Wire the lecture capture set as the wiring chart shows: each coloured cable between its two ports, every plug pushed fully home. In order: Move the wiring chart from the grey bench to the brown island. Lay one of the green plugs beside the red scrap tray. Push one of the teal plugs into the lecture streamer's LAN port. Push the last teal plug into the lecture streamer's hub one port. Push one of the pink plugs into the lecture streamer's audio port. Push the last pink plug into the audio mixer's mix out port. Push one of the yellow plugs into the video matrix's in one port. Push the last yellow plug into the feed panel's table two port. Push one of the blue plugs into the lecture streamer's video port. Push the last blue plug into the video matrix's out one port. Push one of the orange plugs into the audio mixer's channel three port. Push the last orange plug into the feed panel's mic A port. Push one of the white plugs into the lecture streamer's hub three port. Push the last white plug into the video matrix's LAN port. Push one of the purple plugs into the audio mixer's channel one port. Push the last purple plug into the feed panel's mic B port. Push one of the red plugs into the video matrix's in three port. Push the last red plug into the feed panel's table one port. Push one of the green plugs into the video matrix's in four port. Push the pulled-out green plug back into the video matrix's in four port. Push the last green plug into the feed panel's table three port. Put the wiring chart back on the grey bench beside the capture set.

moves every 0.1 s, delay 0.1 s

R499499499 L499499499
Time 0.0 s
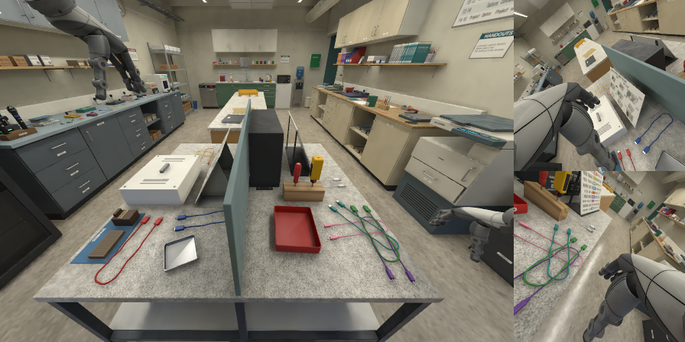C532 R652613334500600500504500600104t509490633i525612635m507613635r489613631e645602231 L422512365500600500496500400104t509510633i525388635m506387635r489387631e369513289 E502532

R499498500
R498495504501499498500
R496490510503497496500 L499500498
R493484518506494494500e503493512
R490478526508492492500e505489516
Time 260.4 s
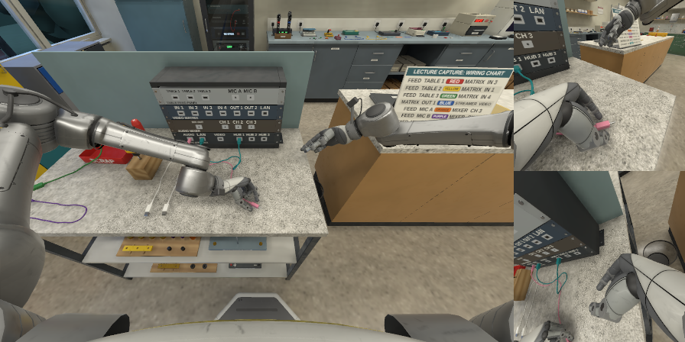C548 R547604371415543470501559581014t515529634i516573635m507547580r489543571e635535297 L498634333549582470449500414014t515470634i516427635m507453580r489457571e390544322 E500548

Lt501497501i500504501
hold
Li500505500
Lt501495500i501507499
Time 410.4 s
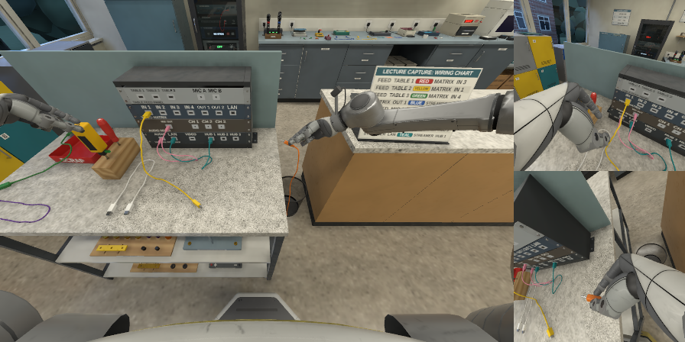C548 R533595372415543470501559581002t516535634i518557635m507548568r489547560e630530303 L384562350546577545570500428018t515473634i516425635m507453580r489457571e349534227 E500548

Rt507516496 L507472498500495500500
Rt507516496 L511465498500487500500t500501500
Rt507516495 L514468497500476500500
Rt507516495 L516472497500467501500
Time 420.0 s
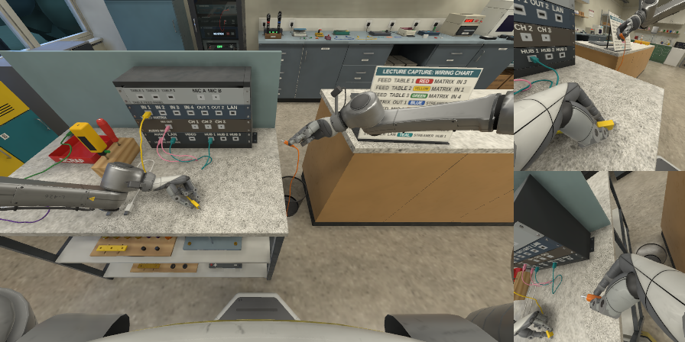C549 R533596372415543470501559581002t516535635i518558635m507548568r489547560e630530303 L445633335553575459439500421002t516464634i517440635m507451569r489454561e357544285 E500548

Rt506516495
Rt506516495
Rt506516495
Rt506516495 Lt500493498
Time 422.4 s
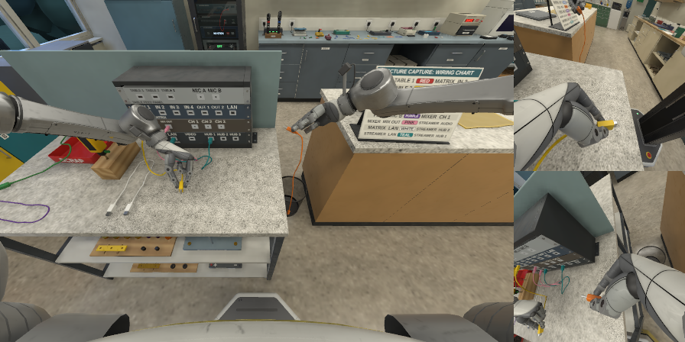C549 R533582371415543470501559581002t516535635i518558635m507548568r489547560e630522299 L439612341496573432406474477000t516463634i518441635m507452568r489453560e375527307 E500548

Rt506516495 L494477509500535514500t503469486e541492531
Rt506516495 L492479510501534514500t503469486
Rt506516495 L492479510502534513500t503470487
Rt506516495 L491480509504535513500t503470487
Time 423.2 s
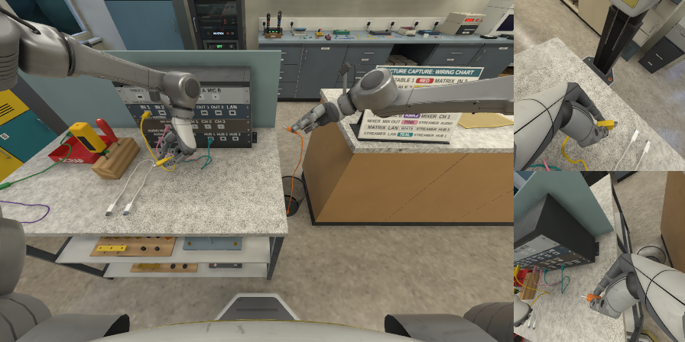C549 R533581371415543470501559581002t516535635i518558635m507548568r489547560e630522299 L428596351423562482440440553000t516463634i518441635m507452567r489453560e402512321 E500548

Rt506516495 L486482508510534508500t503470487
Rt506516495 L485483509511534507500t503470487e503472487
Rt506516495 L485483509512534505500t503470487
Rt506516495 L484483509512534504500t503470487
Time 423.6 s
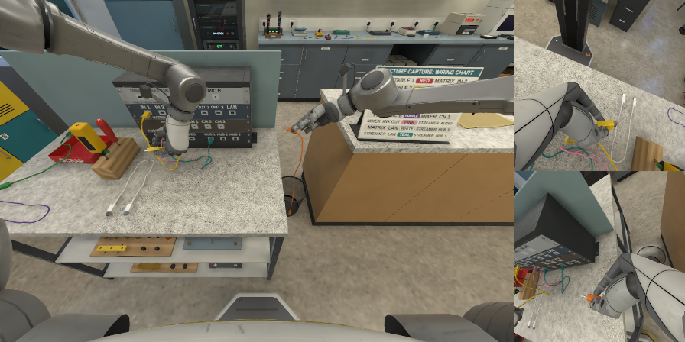C549 R533582371415542470501559581002t516535635i518558635m507548568r489547560e630523299 L421588358422551535480425563000t516463634i518441635m507452567r489453560e403498315 E500548

Rt506516495 L483484510513534502500t503470487
Rt506516495 L483485511513534500500t504470487
Rt506516495 L483486512512534499500t504470486e456502466
Rt506516495 L482487514512534498500t504470486
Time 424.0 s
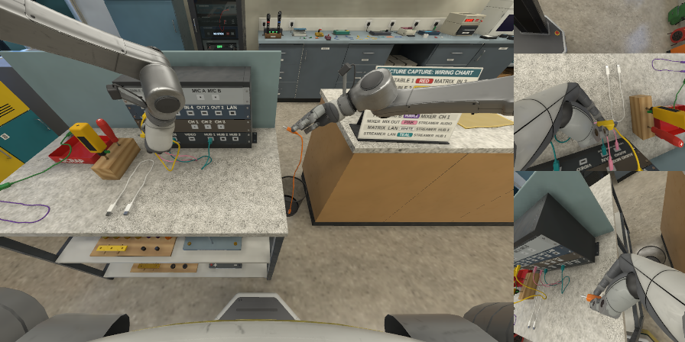C549 R533582371415542470501559581002t516535635i518558635m507548568r489547560e630523300 L417582364444542572506416553000t516463634i518441635m507452567r489453560e395493306 E500548

Rt506516495 L481488516512534496500t504470487
Rt506516495 L482488517512534494500t504470487
Rt506516495 L484490518511534493500t504470487
Rt506516495 L485492520510535492500t504470487
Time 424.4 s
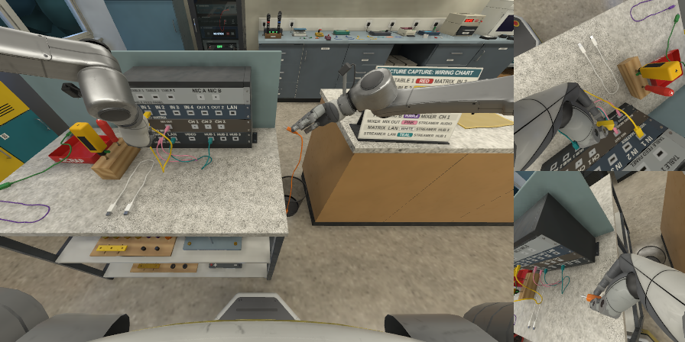C549 R533582372415543470501559581002t516535635i518558635m507548568r489547560e630523300 L411577373487530595520407532000t516463634i518441635m507452567r489453560e373498288 E500548

Rt506516495 L486493520509533491500t504470487
Rt506516495 L487494519508529492500t504470487
Rt506516495 L490495518507525492500t504470487e482528482
Rt506516495 L492496517506523492500t504470487e485531490
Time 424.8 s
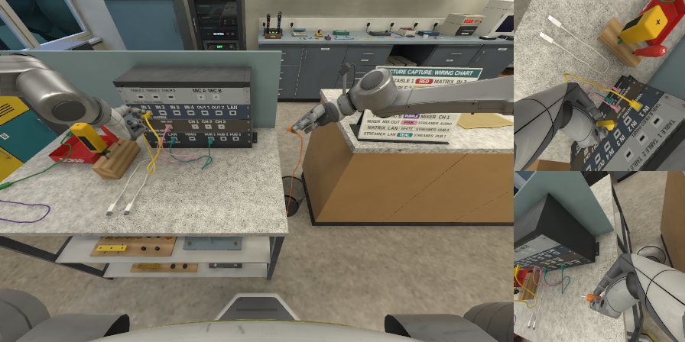C548 R533581372415543470501559581002t516535635i518558635m507548568r489547560e630523300 L409574382531519593519403514000t516463634i518441635m507452567r489453560e360508271 E500548

Rt506516495 L491497518505523492500t504470487e487533496
Rt506516495 L490497518505522492500t504470487e491532504
Rt506516495 L491499520504522491500t504470487
Rt506516495 L493501524504524490500t504470487
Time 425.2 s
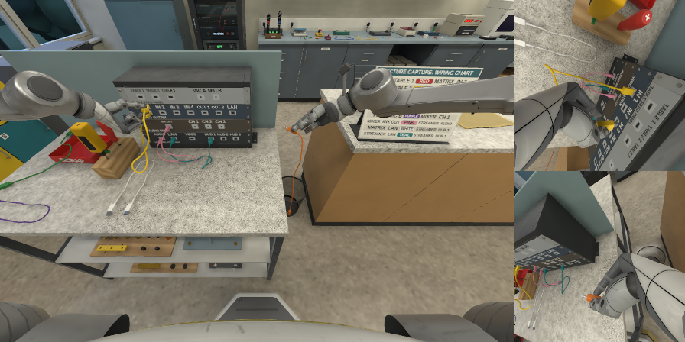C548 R533581372415543470501559581002t516535635i518558635m507548568r489547560e630523300 L406574390563509577509401504000t516463634i518441635m507452567r489453560e354523271 E500548

Rt506516495 L495501526504524490500t504470487
Rt506516495 L498501524503515493500t504470487
Rt506516495 L500500518t504470487
Rt506516495 L501499509t504470487
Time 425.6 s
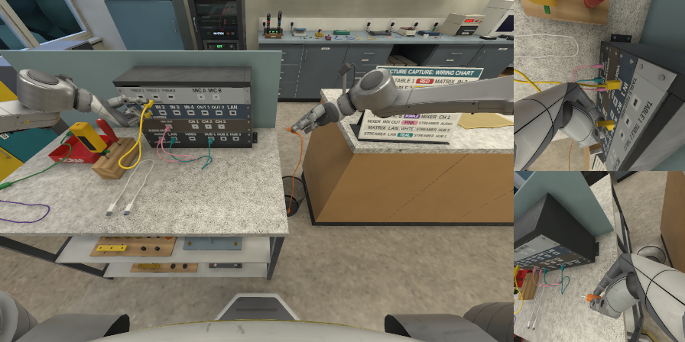C549 R533582372415543470501559581002t516535635i518558635m507548568r489547560e630523299 L406574399580501561500400501000t516463634i518441635m507452567r489453560e357533281 E500548

Rt506516495 Lt504470487i505529484
Rt506516495 L501498498t503478492i503522490
Rt506516495 Lt502487496i501514495r500500499
Rt506516495 Li501514495
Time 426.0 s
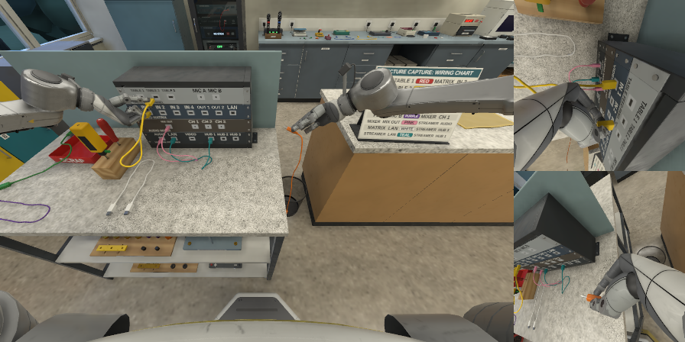C549 R533581372415543470501559581002t516535635i518558635m507548568r489547560e630523300 L405574400579500561500400500001t516463634i519441636m507452567r489453560e356533282 E500548

Rt506516495
R501500499t506516495 L502499499
R502499499t506516495 L502499499
Rt506516495
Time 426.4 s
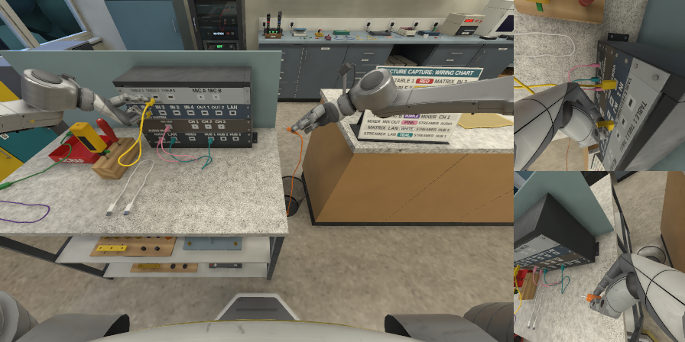C549 R533582372415543470501559581002t516535635i518558635m507548568r489547560e630523300 L406574400579500561500400500001t516464634i517441636m507452567r489453559e357533282 E500548

R501499499t506516495
Rt506516495
Rt506516495
Rt506516495
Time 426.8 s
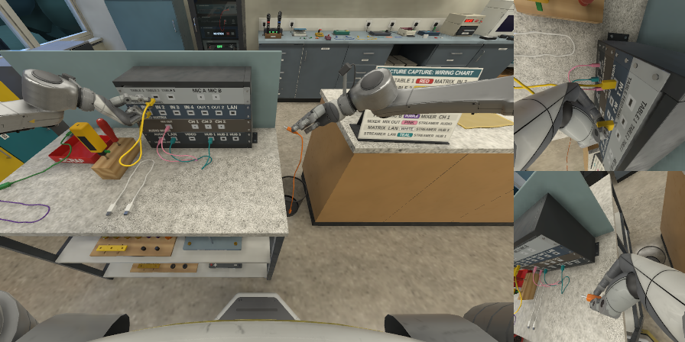C549 R534582372415543470501559581002t516535635i518558635m507548568r489547560e630523300 L406574400579500561500400500001t516464634i517441636m507452567r489453559e357533282 E500548

Rt506516495
Rt506516495
Rt506516495
Rt506516495
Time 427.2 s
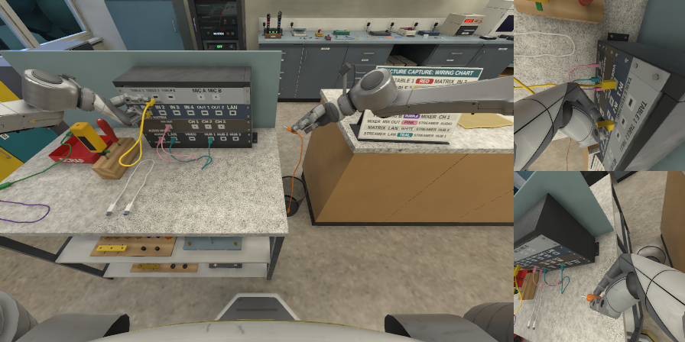C549 R534582372415543470501559581002t516535635i518558635m507548568r489547560e630523300 L406574400579500561500400500001t516464634i517441636m507452567r489453559e357533282 E500548

Rt506516495
Rt506516495
Rt506516495
Rt506516495
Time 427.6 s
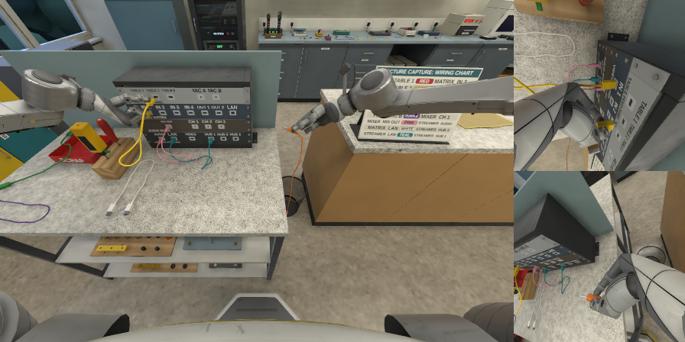C549 R534582372415543470501559581002t516535635i518558635m507548568r489547560e630523300 L406574400579500561500400500001t516464634i517441636m507452567r489453559e357533282 E500548

Rt506516495
Rt506516495
Rt506516495
Rt506516495
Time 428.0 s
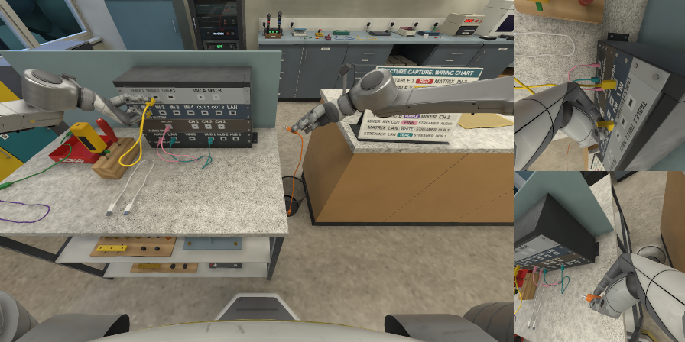C549 R534582372415543470501559581002t516535635i518558635m507548568r489547560e630523300 L406574400579500561500400500001t516464634i517441636m507452567r489453559e357533282 E500548

Rt506516495
Rt506516495
Rt506516495
Rt506516495
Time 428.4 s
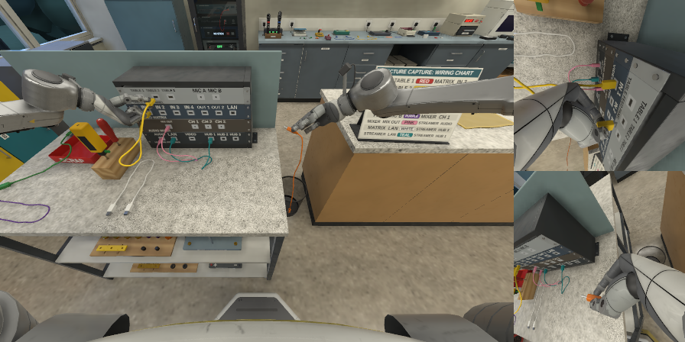C549 R534582372415543470501559581002t516535635i518558635m507548568r489547560e630523300 L406574400579500561500400500001t516464634i517441636m507452567r489453559e357533282 E500548

Rt506516495
Rt506516495
Rt506516495
Rt506516495
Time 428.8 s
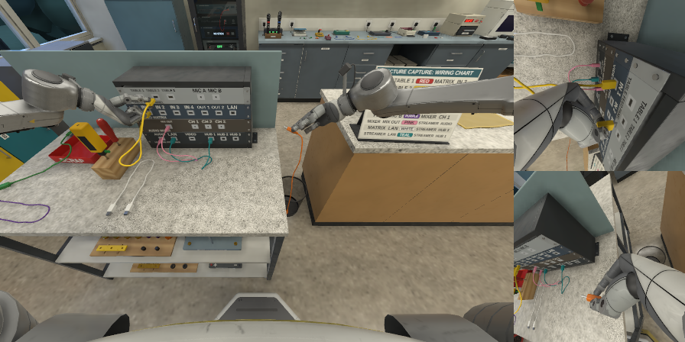C549 R534582372415543470501559581002t516535635i518558635m507548568r489547560e630523300 L406574400579500561500400500001t516464634i517441636m507452567r489453559e357533282 E500548

Rt506516495
Rt506516495
Rt506516495
Rt506516495
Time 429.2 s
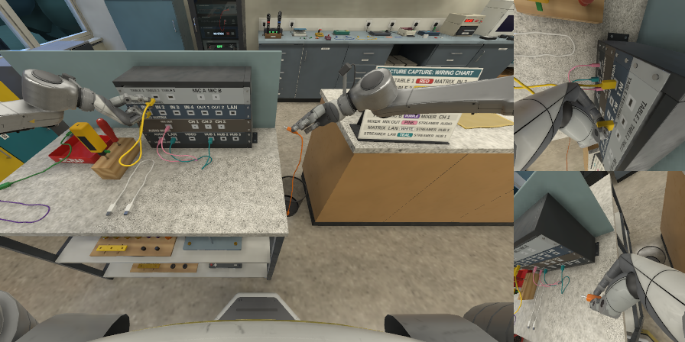C549 R534582372415543470501559581002t516535635i518558635m507548568r489547560e630523300 L406574400579500561500400500001t516464634i517441636m507452567r489453559e357533282 E500548

Rt506516495
Rt506516495
Rt506516495
Rt506516495
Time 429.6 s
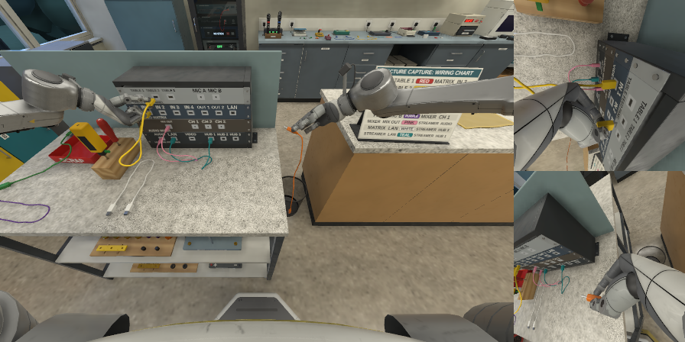C549 R534582372415543470501559581002t516535635i518558635m507548568r489547560e630523300 L406574400579500561500400500001t516464634i517441636m507452567r489453559e357533282 E500548

Rt506516495
Rt506516495
Rt506516495
Rt506516495
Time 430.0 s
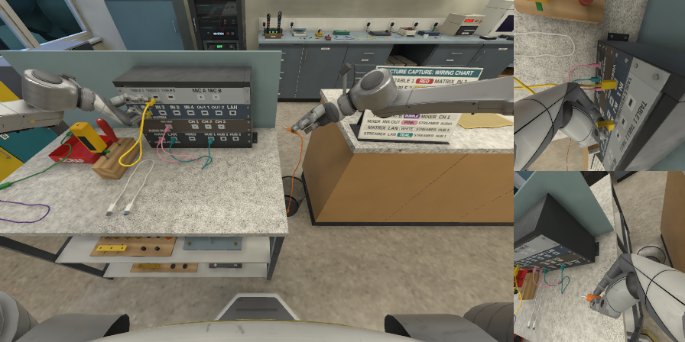C549 R534582372415543470501559581002t516535635i518558635m507548568r489547560e630523300 L406574400579500561500400500001t516464634i517441636m507452567r489453559e357533282 E500548

Rt506516495
Rt506516495
Rt506516495
Rt506516495
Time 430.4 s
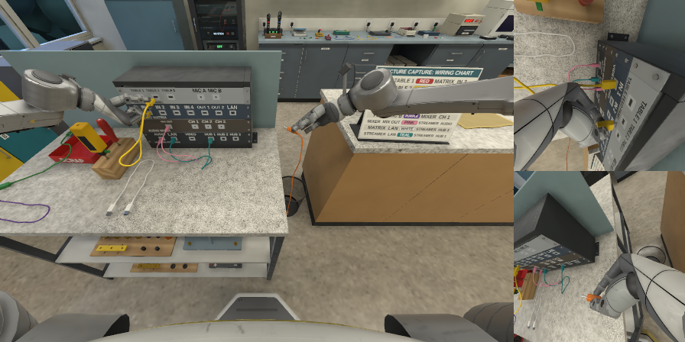C549 R534582372415543470501559581002t516535635i518558635m507548568r489547560e630523300 L406574400579500561500400500001t516464634i517441636m507452567r489453559e357533282 E500548

Rt506516495
Rt506516495
Rt506516495
Rt506516495
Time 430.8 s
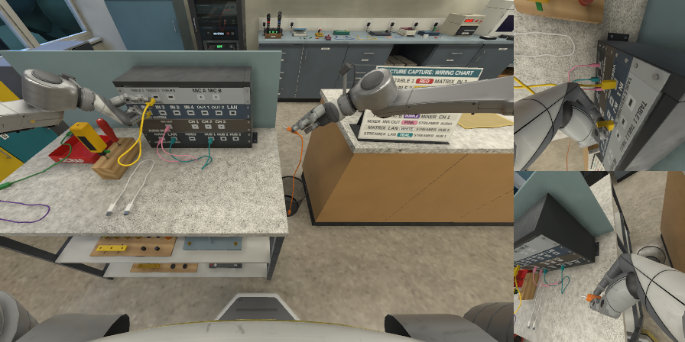C549 R534582372415543470501559581002t516535635i518558635m507548568r489547560e630523300 L406574400579500561500400500001t516464634i517441636m507452567r489453559e357533282 E500548

Rt506516495 L501499500
Rt506516495 L501499502498500500500
Rt506516495 L502498504496499500500
Rt506516495 L502498505495498499500t502486496i503515494r500500501
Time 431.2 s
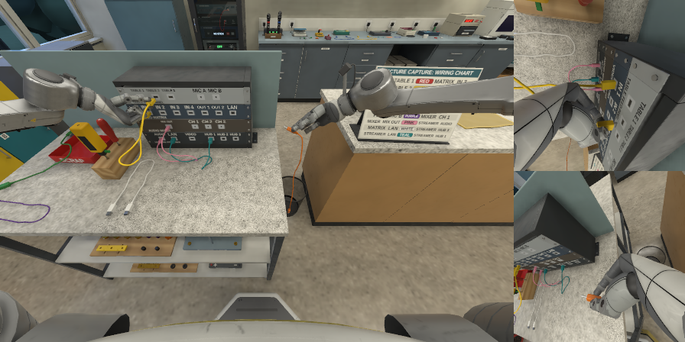C549 R534582372415543470501559581002t516535635i518558635m507548568r489547560e630523300 L406574401579502561500400502001t516464634i517441636m507452567r489453559e357533283 E500548

Rt506516495 L502497505495498499500t502486496
Rt506516495 L501498504495499500500t501486496
Rt506516495 L501498504497499500500t502486495i502514494
Rt506516495 L501499505t502485495
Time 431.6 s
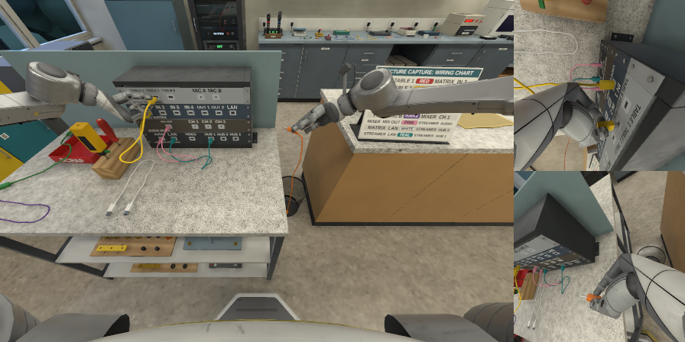C549 R534582372415543470501559581002t516535635i518558635m507548568r489547560e630523300 L406574403578505563499400509001t516464634i519442635m507452567r489453560e359532287 E500548

Rt506516495 L502499504t502485495
Rt506516495 L502498502500500500500t502486496
Rt506516495 Lt502483495i502517493
Rt506516495 L501499500t502480493i503520491
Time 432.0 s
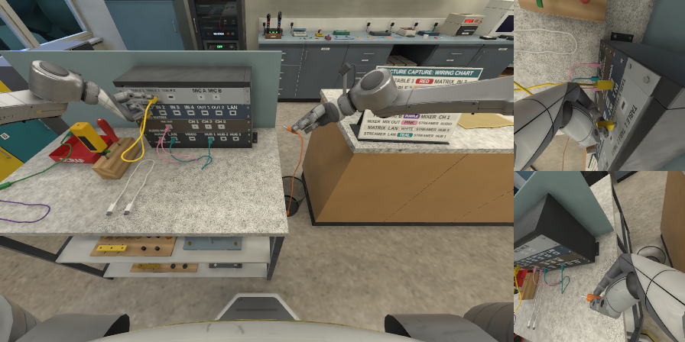C548 R534582372415543470501559581002t516535635i518558635m507548568r489547560e630523300 L406574405578506563499400510001t516464634i518441635m507452567r489453560e360532288 E500548

Rt506516495 Lt503476491i504523489
Rt506516495 Lt503473489i505526487
Rt506516495 Lt504470487i506528485
Rt506516495 Lt504469487i506530484
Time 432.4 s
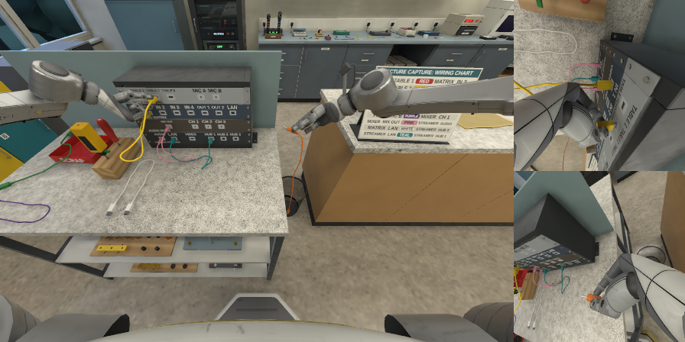C548 R534582372415543470501559581002t516535635i518558635m507548568r489547560e630523300 L406574405578506563499400510000t516463634i518441635m507452567r489453560e360533288 E500548

Rt506516495 Lt504470487i506530484
Rt506516495 Lt504470487
Rt506516495 Lt504469487
Rt506516495 Lt504470487
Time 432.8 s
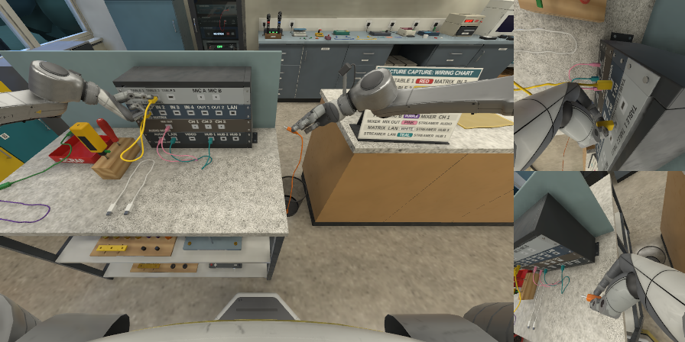C548 R534582372415543470501559581002t516535635i518558635m507548568r489547560e630523300 L406574405578505563499400510000t516463634i518442635m507452567r489453560e360533288 E500548

Rt506516495 Lt504470487
Rt506516495 Lt504469487
Rt506516495 Lt504470487
Rt505516495 Lt504470487
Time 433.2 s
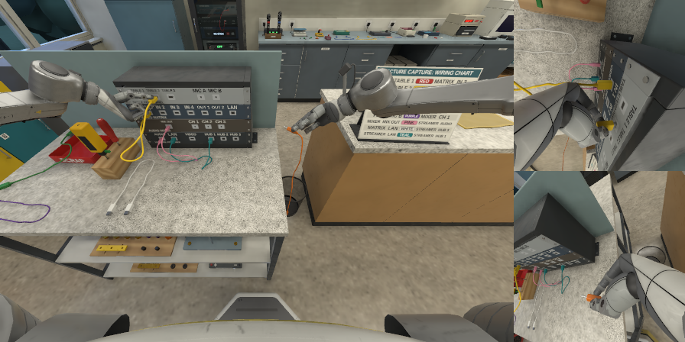C548 R534582372415543470501559581002t516535635i518558635m507548568r489547560e630523300 L406574405578505563499400510000t516463634i518442635m507452567r489453560e360533288 E500548

Rt505516495 Lt504470487
Rt505516495 Lt504469487
Rt505516495 Lt504470487
Rt505516495 Lt504470487
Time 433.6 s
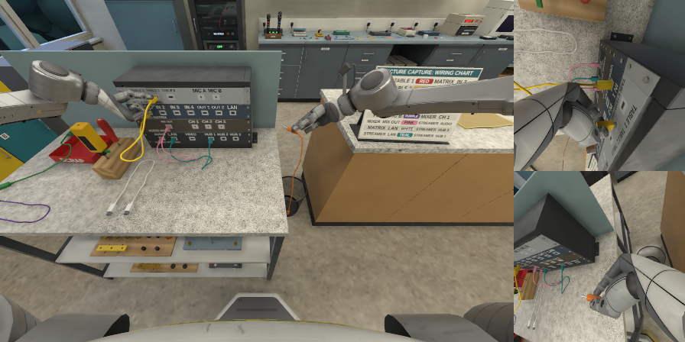C548 R534582372415543470501559581002t516535635i518558635m507548568r489547560e630523300 L406574405578505563499400510000t516463634i518442635m507452567r489453560e360533288 E500548

Rt505516495 Lt504470487
Rt505516495 Lt504469487
Rt505516495 Lt504469487
Rt505516495 Lt504470487
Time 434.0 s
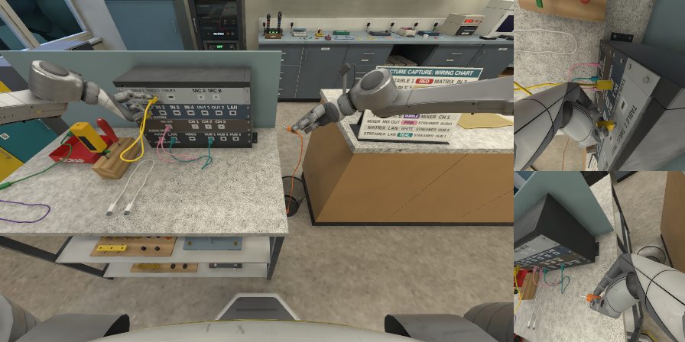C548 R534582372415543470501559581002t516535635i518558635m507548568r489547560e630523300 L406574405578505563499400510000t516463634i518442635m507452567r489453560e360533288 E500548

Rt505516495 Lt504470487
Rt505516495 Lt504469487
Rt505516495 Lt504469487
Rt505516495 Lt504469487
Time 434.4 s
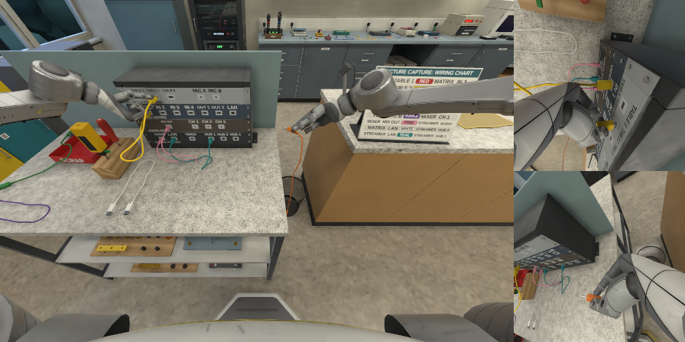C548 R534582372415543470501559581002t516535635i518558635m507548568r489547560e630523300 L406574405578505563499400510000t516463634i518442635m507452567r489453560e360533288 E500548

Rt505516495 Lt503469487
Rt505516495 Lt503469487
Rt505516495 Lt503469487
Rt505516495 Lt503469487
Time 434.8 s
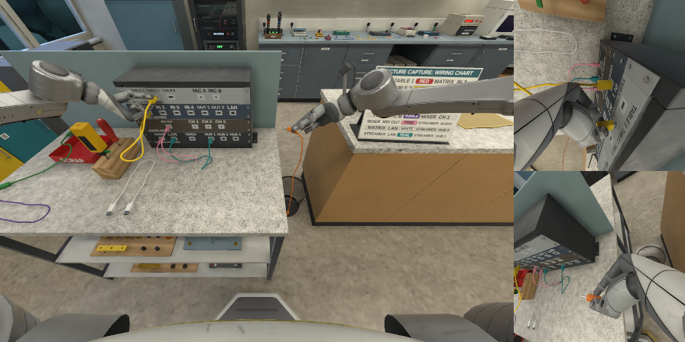C548 R534582372415543470501559581002t516535635i518558635m507548568r489547560e630523300 L406574405578505563499400510000t516463634i518442635m507452567r489453560e360533288 E500548

Rt505516495 Lt503469487
Rt505516495 Lt503469487
Rt505516495 Lt503469487
Rt505516495 Lt503469487
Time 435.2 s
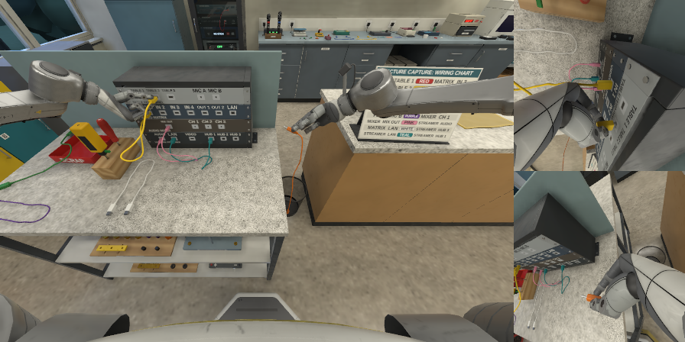C548 R534582372415543470501559581002t516535635i518558635m507548568r489547560e630523300 L406574405578505563499400510000t516463634i518442635m507452567r489453560e360533288 E500548

Rt505516495 Lt503469487
Rt505516495 Lt503469486
Rt505516495 Lt503469486
Rt505516495 L502499501t503469487
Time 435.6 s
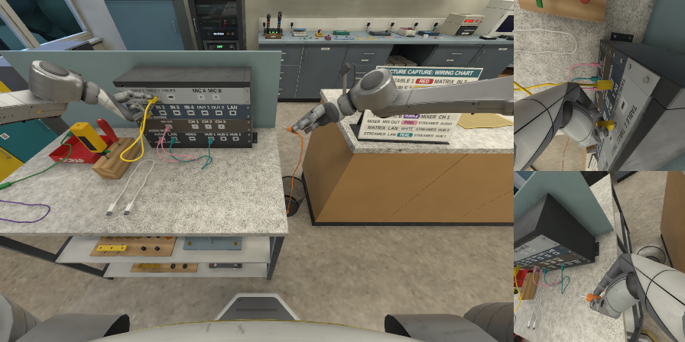C548 R534582372415543470501559581002t516535635i518558635m507548568r489547560e630523300 L406574405578505563499400510000t516463634i518442635m507452567r489453560e360533288 E500548

Rt505516495 L502499502t503470487
Rt505516495 L503499504t503470487
Rt505516495 L503499505t503470487
Rt505516495 L503499506t503470487
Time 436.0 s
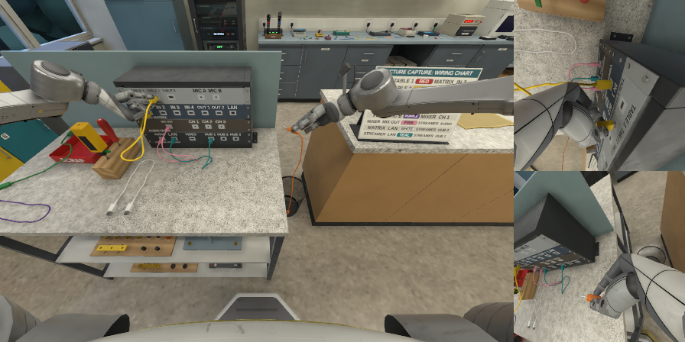C548 R534581372415543470501559581002t516535635i518558635m507548568r489547560e630523300 L407574406578505563499400510000t516463634i518442635m507452567r489453560e360533290 E500548

Rt505516495 L501499507t503470487
Rt505516495 L501499507t503470487
Rt505516495 L504500507t503470487
Rt505516495 Lt503470487
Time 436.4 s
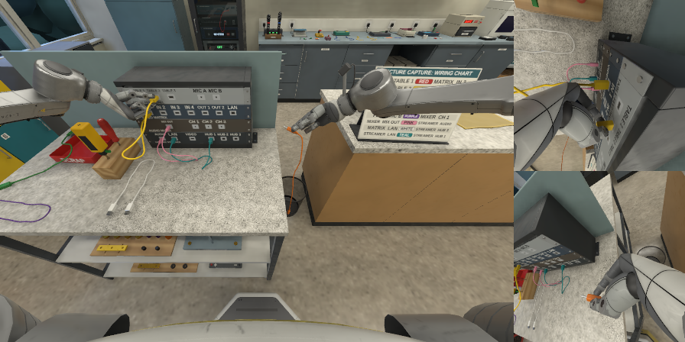C548 R534582372415543470501559581002t516535635i518558635m507548568r489547560e630523301 L406574407578505563499400510000t516463634i518442635m507452567r489453560e361533291 E500548

Rt505516495 L502499504t503470487
Rt505516495 L501499504t503470487
Rt505516495 L503499504t503470487
Rt505516495 L504500504t503470487
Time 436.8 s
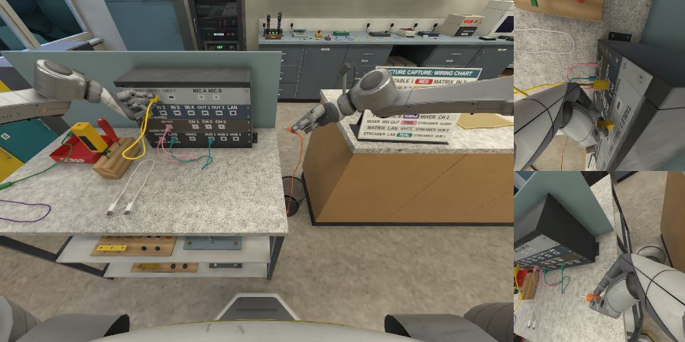C548 R534582372415543470501559581002t516535635i518558635m507548568r489547560e630523301 L406574408578505563499400510000t516463634i518442635m507452567r489453560e361534292 E500548

Rt505516495 L503500504t503470487
Rt505516495 L503499504t503470487
Rt505516495 Lt503470487
Rt505516495 Lt503470487
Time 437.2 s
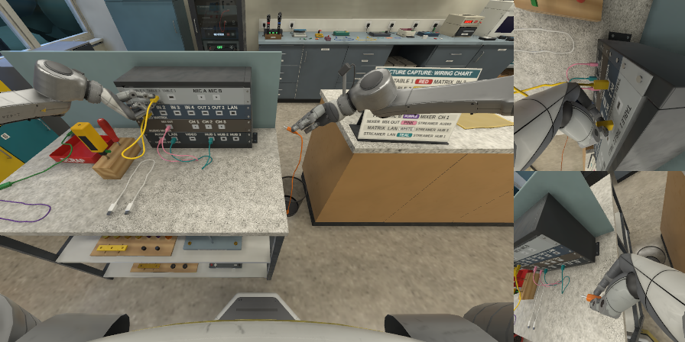C548 R534582372415543470501559581002t516535635i518558635m507548568r489547560e630523301 L406574408578505563499400510000t516463634i518442635m507452567r489453560e361534292 E500548

Rt505516495 Lt503470487
Rt505516495 Lt503470487
Rt505516495 Lt503470487
Rt505516495 Lt503470487
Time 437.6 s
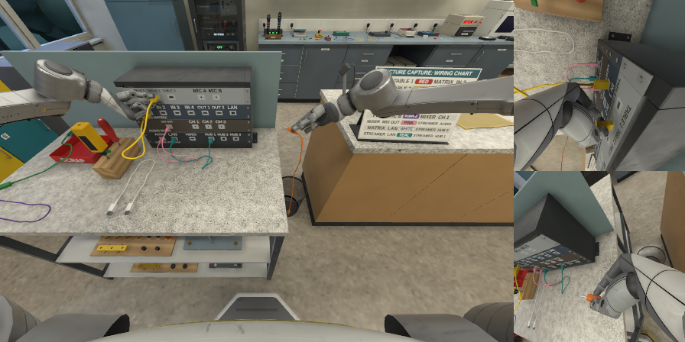C548 R534582372415543470501559581002t516535635i518558635m507548568r489547560e630523301 L406574408578505563499400510000t516463634i518442635m507452567r489453560e361534292 E500548

Rt505516495 Lt503470487
Rt505516495 Lt503470487
Rt505516495 Lt503470487
Rt505516495 Lt503470487
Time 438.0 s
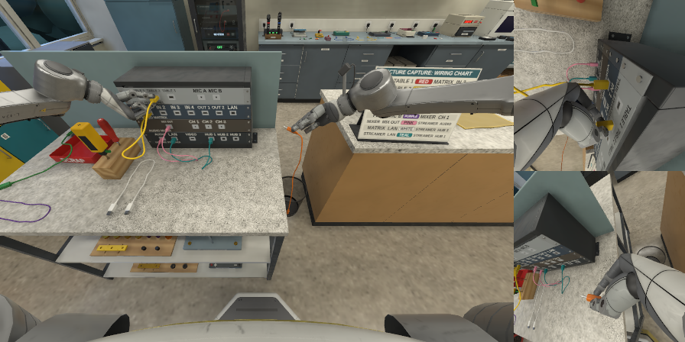C548 R534582372415543470501559581002t516535635i518558635m507548568r489547560e630523301 L406574408578505563499400510000t516463634i518442635m507452567r489453560e361534292 E500548

Rt505516495 Lt503470487
Rt505516495 Lt503470487
Rt505516495 Lt503470487
Rt505516495 Lt503470487
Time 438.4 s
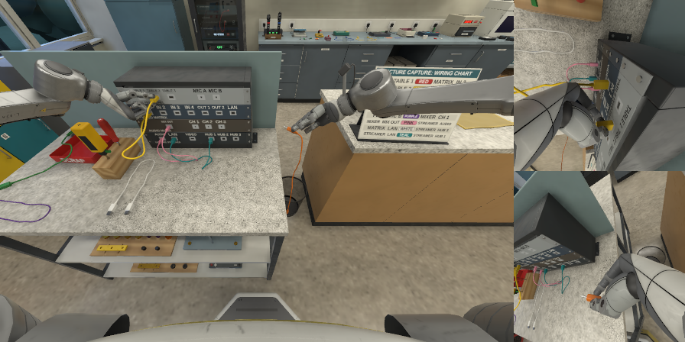C548 R534582372415543470501559581002t516535635i518558635m507548568r489547560e630523301 L406574408578505563499400510000t516463634i518442635m507452567r489453560e361534292 E500548

Rt505516495 Lt503470487
Rt505516495 Lt503470487
Rt505516495 Lt503470487
Rt505516495 Lt503470487
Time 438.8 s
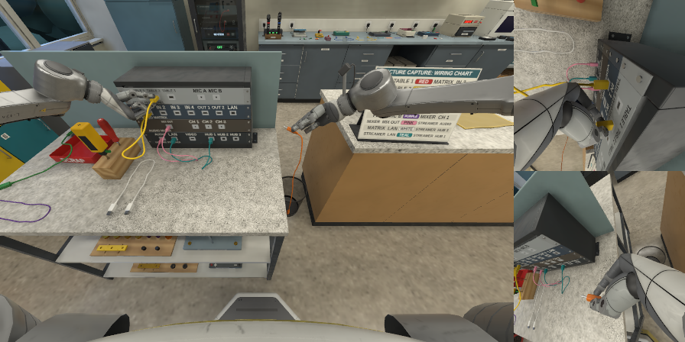C548 R534582372415543470501559581002t516535635i518558635m507548568r489547560e630523301 L406574408578505563499400510000t516463634i518442635m507452567r489453560e361534292 E500548

Rt505516495 Lt503470487
Rt505516495 Lt503470487
Rt505516495 Lt503470487
Rt505516495 Lt503470487
